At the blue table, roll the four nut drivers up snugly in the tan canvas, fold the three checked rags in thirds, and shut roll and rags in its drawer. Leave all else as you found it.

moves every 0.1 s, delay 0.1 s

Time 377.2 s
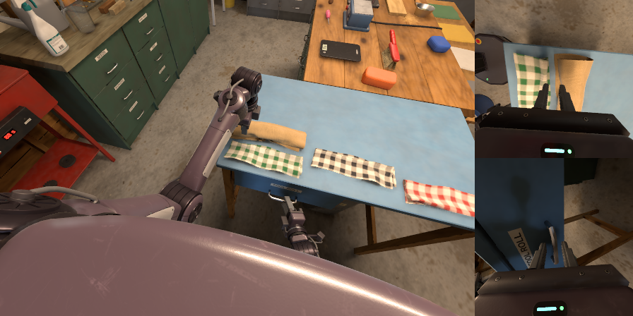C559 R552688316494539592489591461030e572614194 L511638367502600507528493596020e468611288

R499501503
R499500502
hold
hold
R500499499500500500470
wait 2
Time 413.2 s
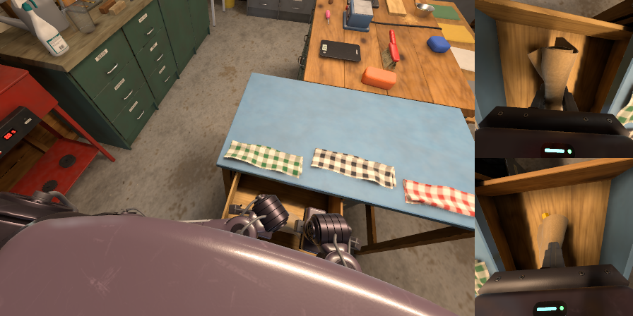C558 R555661282506598517473518405000e579609188 L524661292505598519525481595028e434618272

R498503502498500501540 L498505500499500500500
R498503503498500501540 L498505500498500500500
R497503503499500500540 L498505500
R498503502499500500540 L498505500499500500500
R498503502498500501540 L498506500499500500500
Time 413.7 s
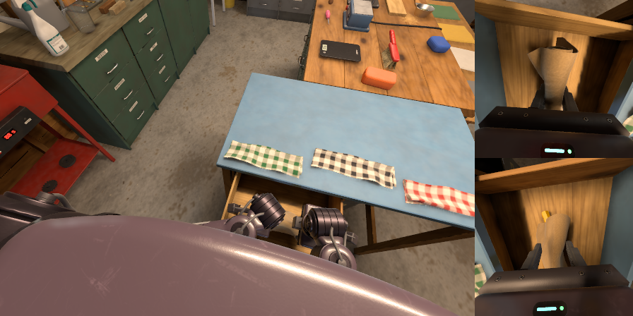C558 R555663284505599515473515405057e576611190 L523665292505599516526484595028e434619267

R498503502498500501539 L497506500499501500500
R498503502 L497506500499501500500
R498503503499500500500 L497505500499500500500
R498503503 L498505500498500501500
R498503502499500501500 L498505501
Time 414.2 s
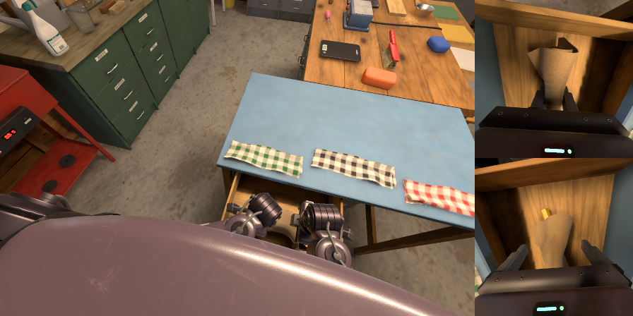C558 R554665285504599512473512405110e573613193 L522669293504599514527486595028e434619263

R498503502498500501500 L498506500499500500500
R498503502 L497506499499500500500
R498502502499500500500 L498505500499501500500
R499501501499500500500 L499502500
R499500500 L499500499
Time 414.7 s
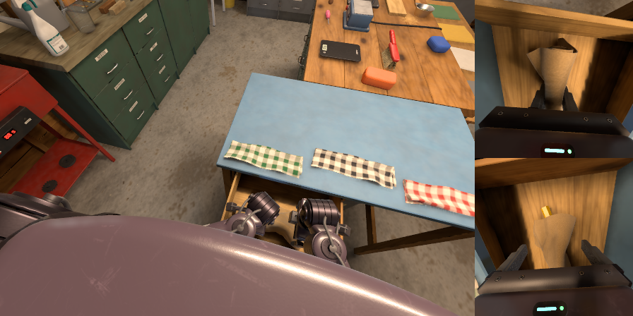C558 R553667287503600509472509404110e570615195 L521673293503599511528489595028e435620259

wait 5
R499500500
hold
hold
hold
R499508501
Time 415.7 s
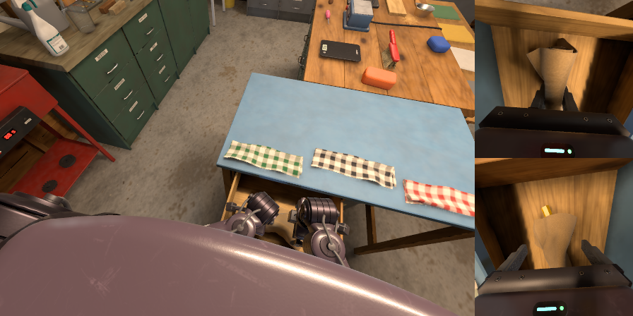C558 R553668288502600508472509404110e570615196 L521673293503599510528489595028e435620259

R499517504499500500500
R499519505
R498518504
R498518502499500501500
R499516501
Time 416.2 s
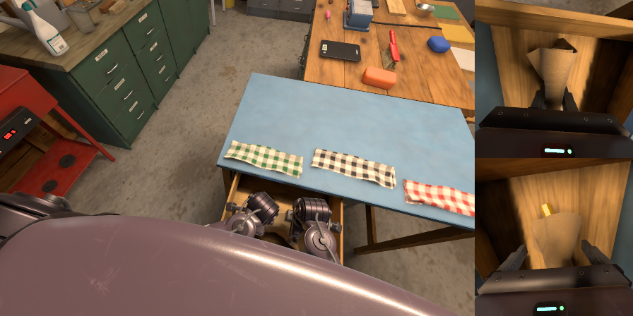C558 R552677290502600507473507404110e566616197 L521673293503599510528489595028e435620259

R499515500
R500514500
R500513499
R500513499
R499514499499500500500
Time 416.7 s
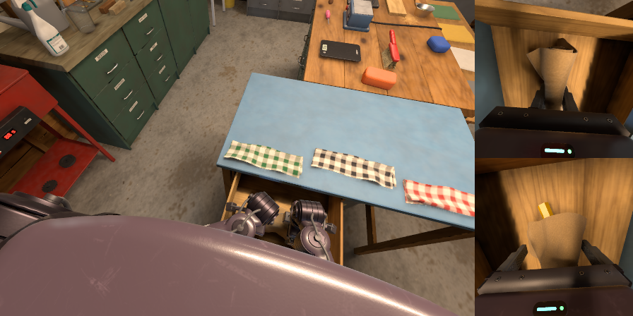C558 R552685290501600506472506404110e561617199 L521673293503599511528489595028e435620259

R499513500
R500513500
R500512499
R500507499
hold
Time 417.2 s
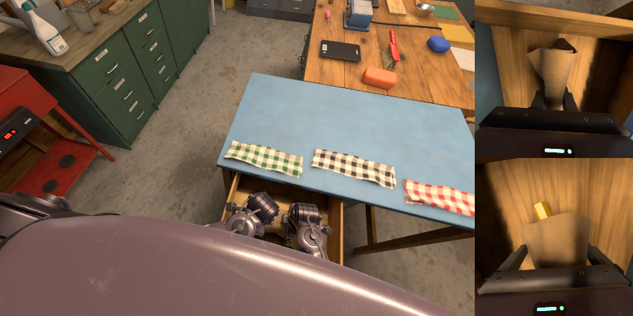C558 R552692290501600505472505404110e559618200 L521673293503599510528489595028e435620259

hold
hold
R499500499500500500493
hold
R500500499500500500493
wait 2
R499500499500500499494
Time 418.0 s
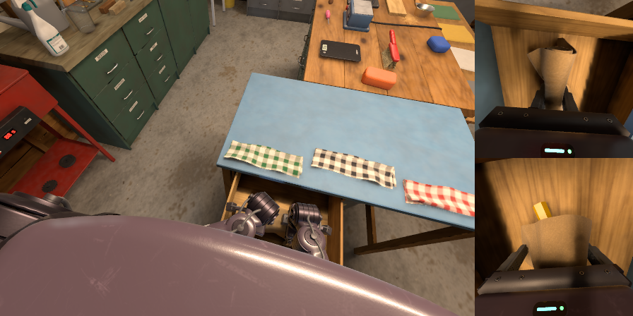C558 R552693290501600505472505404110e558618200 L521673293503599511528489595028e435620259

hold
R500500499500500500500
hold
hold
R500499500500500500493
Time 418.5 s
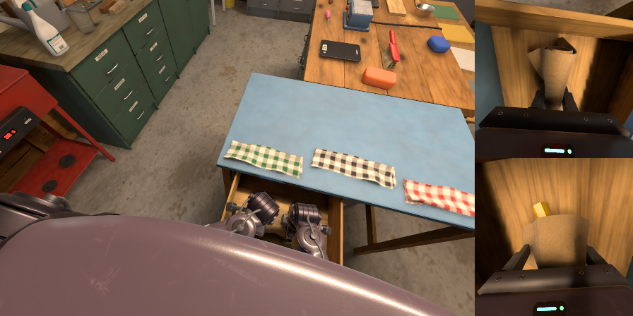C558 R552693290501600505472505404098e558618200 L521673293503599511528489595028e435620259

R500499499
R499500498500500499493
R499500497
R499500497501500500493
R499500497
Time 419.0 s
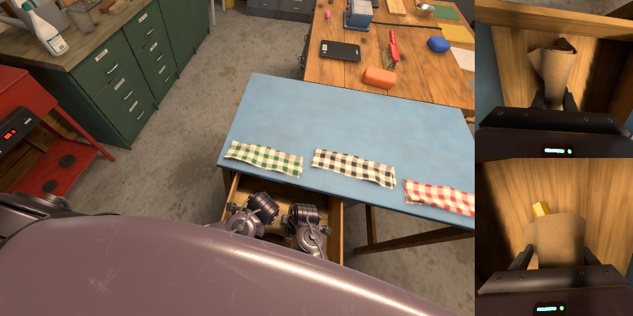C558 R552693290502600505472505404084e559618200 L521673293503599510528489595028e435620259

R499500497500500500493
R499500497
R499500497500500500493
R499500497
R499500497500500499493
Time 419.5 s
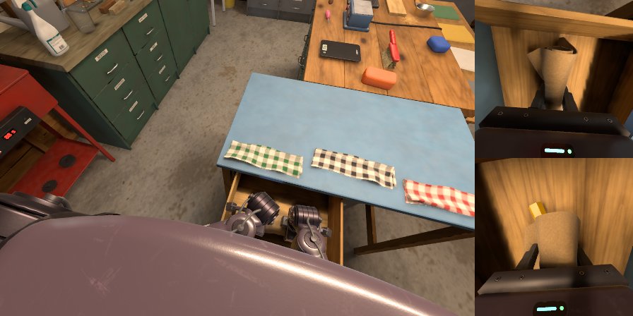C558 R552693289501600505472505404063e558617199 L521673293503599511528489595028e435620259

R499500497
R499499498500500500493
R499500497
R499500497500500500493
hold
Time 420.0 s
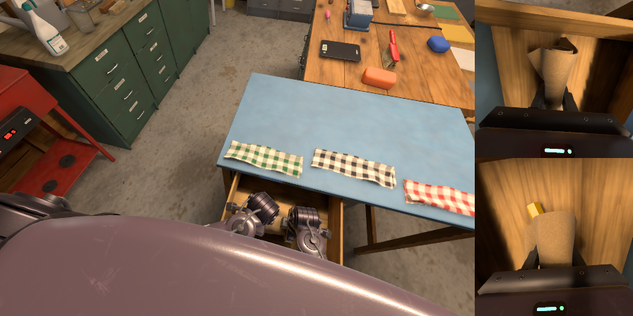C558 R552693288501600505472505404049e559617198 L521673293503599511528489595028e435620259

R499500498500500499493
hold
R500500499500500500493
hold
R500499500501500500493
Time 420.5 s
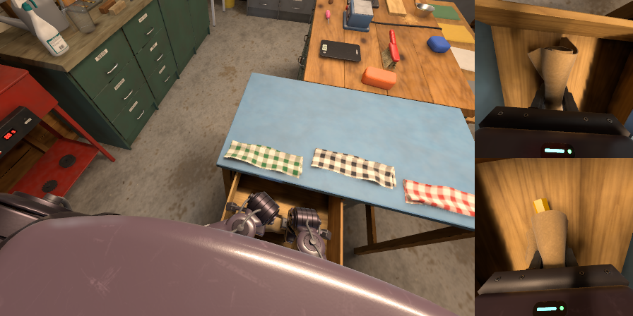C558 R551693287501600505472505404029e559617197 L521673293503599511528489595028e435620259

hold
R500500499500500499493
hold
R500500499500500500493
hold
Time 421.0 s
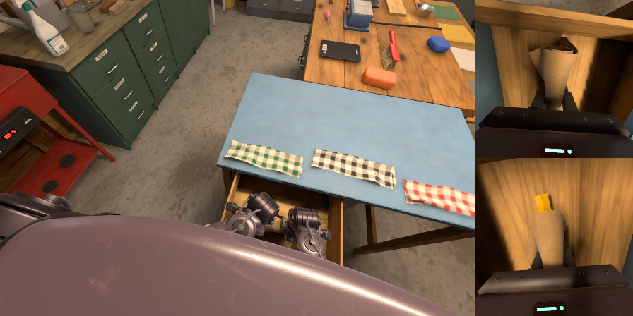C558 R552693287502600505472505404025e559617197 L521673293503599511528489595028e435620259

hold
hold
hold
hold
R499500500500500500493
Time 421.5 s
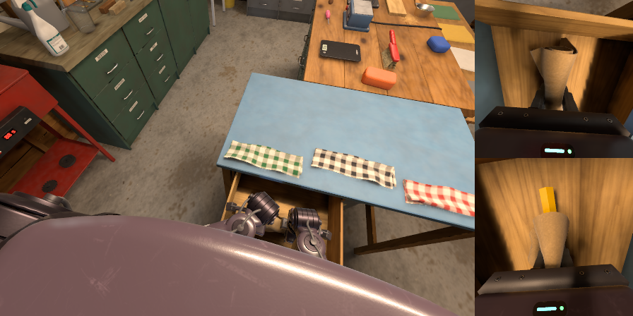C558 R552693287501600505472505404019e559617197 L521673293503599511528489595028e435620259

hold
R500500499500500500493
hold
hold
R499500500500500499494
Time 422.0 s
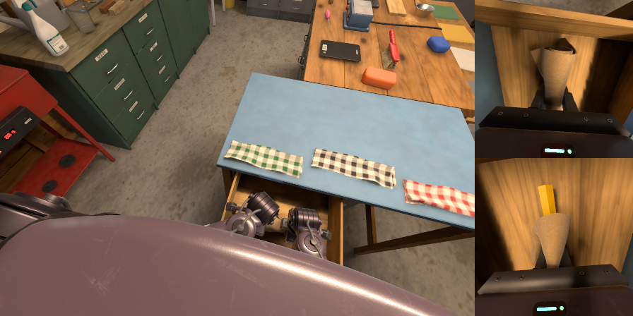C558 R552693287501600505472505404014e559617197 L521673293503599511528489595028e435620259

hold
hold
hold
R500501499500500500496
hold
